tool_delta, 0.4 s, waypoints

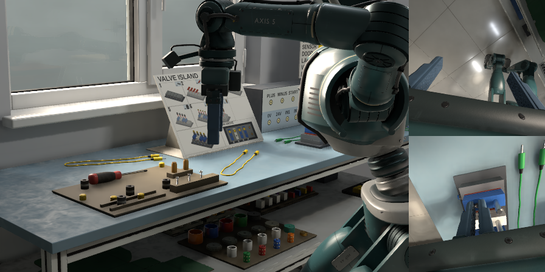R 419 390 2108, 0 100 0, -74 0 67, 7. L 23 216 1072, 0 100 0, 8 0 100, 110. Base. Camera 475, 0 21 98, 100 -1 0

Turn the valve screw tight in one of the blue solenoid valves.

R501501500499500608493 L500500501 B500500500
